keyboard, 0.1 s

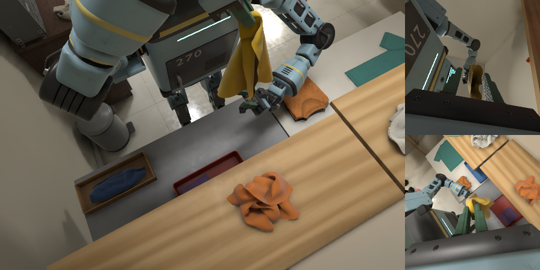R 58 327 354, 50 86 11, 3 11 -99, 11. L 83 725 420, -62 -71 -33, 46 1 -89, 45. Base. Camera 1045, -5 93 37, 100 6 0

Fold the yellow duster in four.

R> x3
